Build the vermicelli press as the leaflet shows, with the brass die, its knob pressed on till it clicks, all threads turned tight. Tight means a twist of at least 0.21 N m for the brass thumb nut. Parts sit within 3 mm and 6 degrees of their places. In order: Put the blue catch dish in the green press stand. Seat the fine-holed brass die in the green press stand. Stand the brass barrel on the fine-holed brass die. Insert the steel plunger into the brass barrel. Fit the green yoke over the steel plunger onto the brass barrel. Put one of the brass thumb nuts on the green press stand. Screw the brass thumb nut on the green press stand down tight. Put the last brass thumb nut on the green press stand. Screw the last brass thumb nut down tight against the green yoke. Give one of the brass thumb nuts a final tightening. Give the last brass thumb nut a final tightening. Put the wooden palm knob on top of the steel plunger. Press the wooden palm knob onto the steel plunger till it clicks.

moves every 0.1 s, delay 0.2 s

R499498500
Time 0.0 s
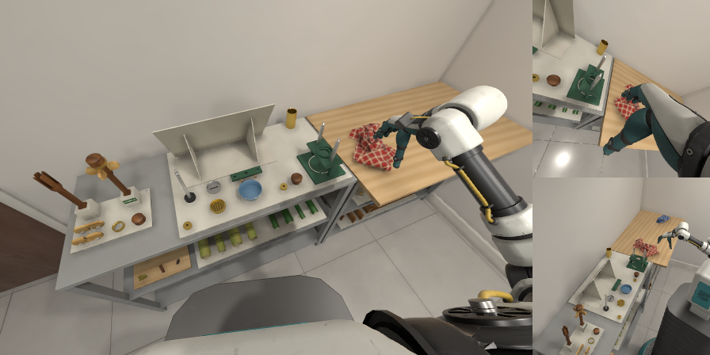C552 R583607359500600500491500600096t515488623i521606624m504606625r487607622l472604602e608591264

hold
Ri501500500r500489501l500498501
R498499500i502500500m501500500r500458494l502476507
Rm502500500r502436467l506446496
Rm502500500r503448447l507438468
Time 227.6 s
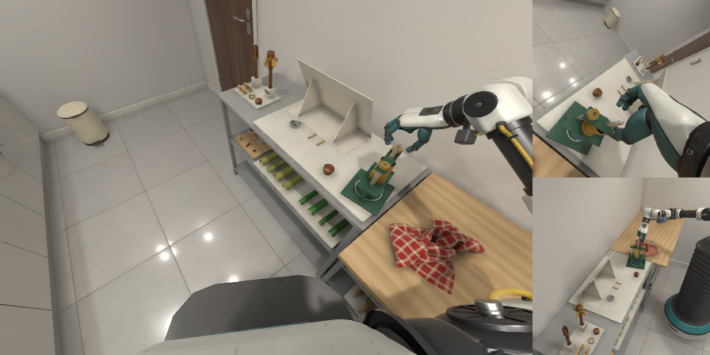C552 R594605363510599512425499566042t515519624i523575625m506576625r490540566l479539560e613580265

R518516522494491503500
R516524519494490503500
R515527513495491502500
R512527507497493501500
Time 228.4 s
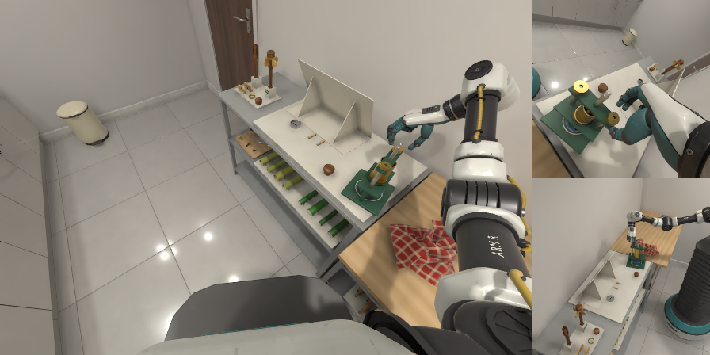C552 R606618375499600500413499550042t515518624i523575625m506576625r490540566l479539560e591584298

hold
hold
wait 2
R499498497
hold
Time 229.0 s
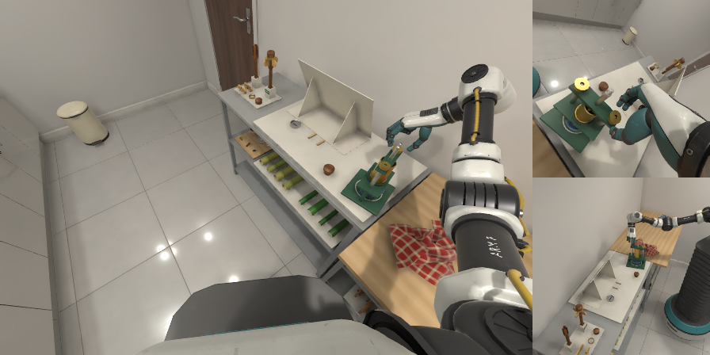C552 R606619375500600500413500550042t515518624i523575625m506576625r490540566l479539560e590585298

R499497497
hold
hold
hold
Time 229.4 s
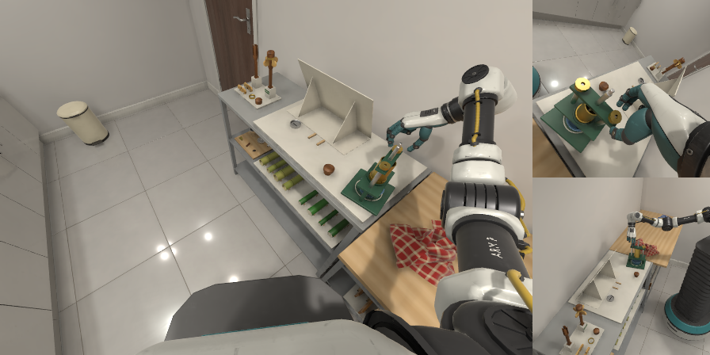C552 R607619375500600500413500550042t515518624i523575625m506576625r490540566l479539560e591585297

R498502498
R498505498500499500500
R498507498
R498506499
hold
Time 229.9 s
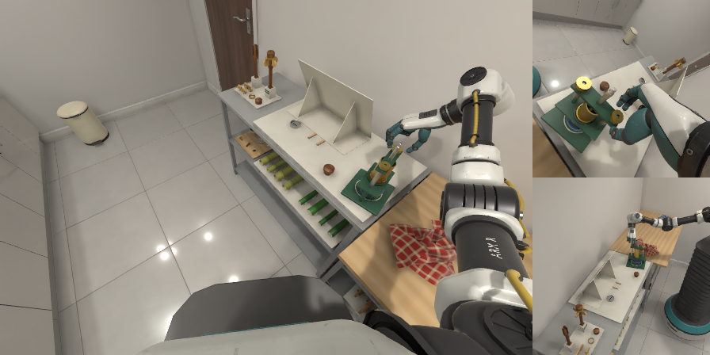C552 R606621375500600500413500550042t515518624i523575625m506576625r490540566l479539560e591586297

R498500498
hold
hold
R499498498
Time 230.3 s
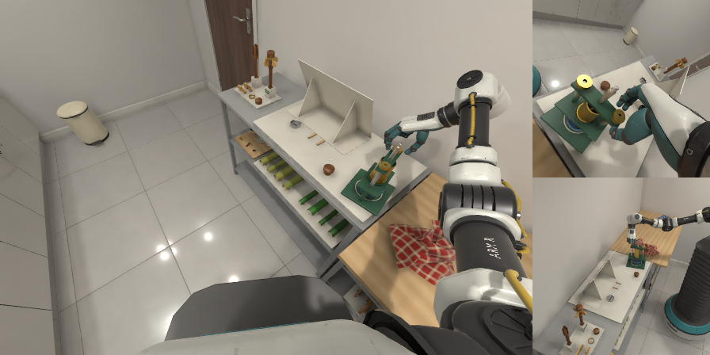C552 R606623375500600500413500549042t515518624i523575625m506576625r490540566l479539560e590586297

Rt500512500i500488500m500489500
hold
Rt500512500i500487500m500488500
Rt500502499i500498499m500499499
Rt501515495i499492497m500494497r500501498l500500498
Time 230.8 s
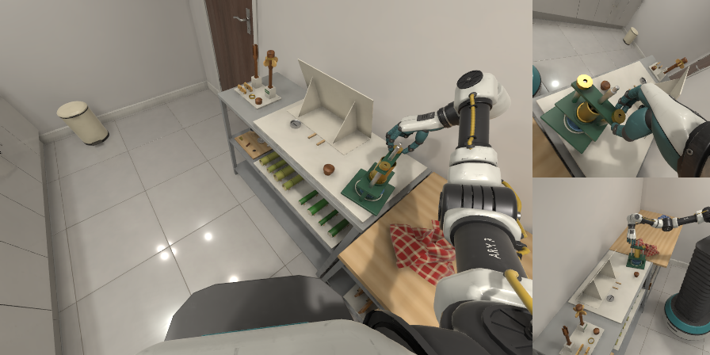C552 R606623375500600500413500549025t515527625i524567626m506567625r490540566l479539560e590586297

Rt503529488i498486494m499488494r500500497
Rt504535485i497482494m499484493r500500497l501500497
Rt503533486i497482494r500500497
R499497499500504500500t503533485i497480493m500482492r500500497l501501497
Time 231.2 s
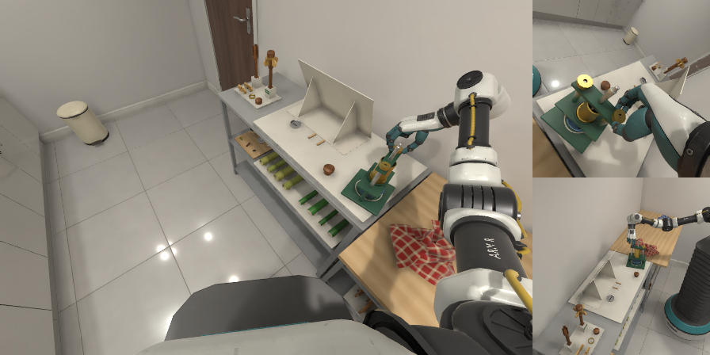C552 R606623375500600500413500549022t516529624i524566625m506567625r490540564l478539558e590586297

R499497499500510500500m500482493r500500497
R499497499500515500500r500500497l500500498
R500497499500517500500t503534485r500501497l500500498
R500497499500518500500
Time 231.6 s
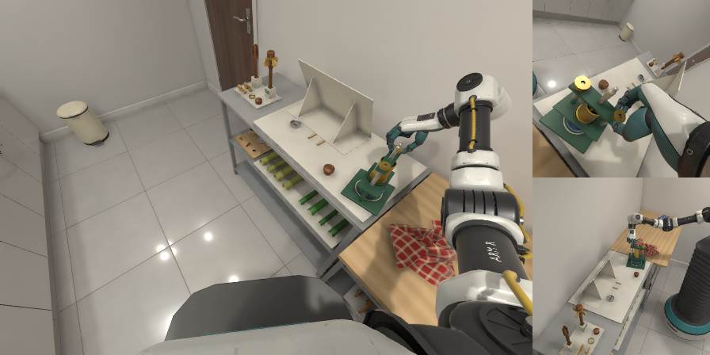C552 R606623375500600500418500557021t515530624i524565625m507566625r490540561l479540555e591588295

R499497499500518499500t506533485r500501498l500501498
R500497499500514499500
R500497500500508500500t510533485i497483494m498481492r500501498l500501498
hold
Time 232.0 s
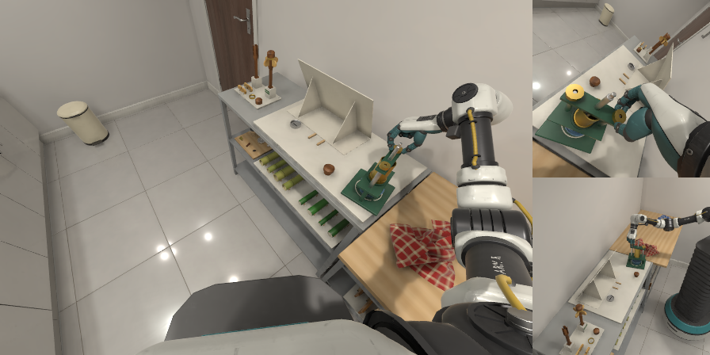C552 R606623375500600499433501575020t510530623i524564625m507567625r490541558l479540553e595592288

Rt512533485l500501499
Rr499501499
R500497500501501499500
R500497499501507499500t513533485i496483494
R500497499500513500500
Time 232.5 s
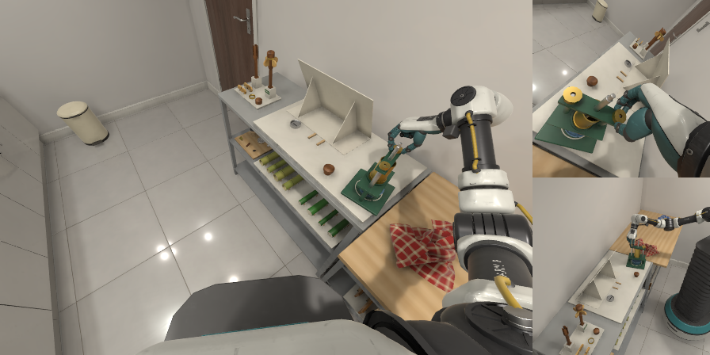C552 R606623375499600499436500577019t510530623i525564625m506566625r490542556l478542551e596593286

R500497499500511500500
R500497500t514534485i495483493m500481491r500501500
hold
Rt515534484
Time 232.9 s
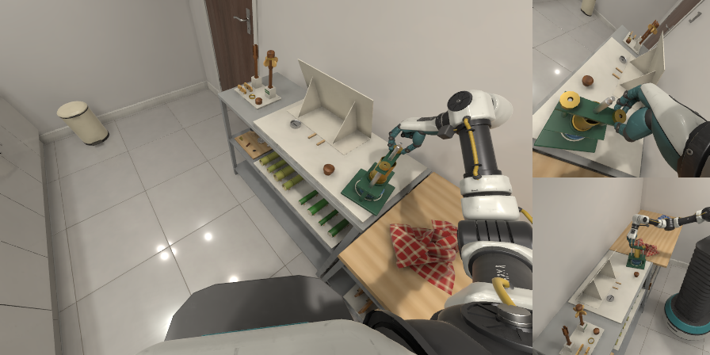C552 R606623374499600500445500584019t510531623i526563625m506567625r490542556l478542551e598594282

hold
R500497499500504499500t516534484i496482493
R500497499500509499500
R500497499500510500500t517535484
hold
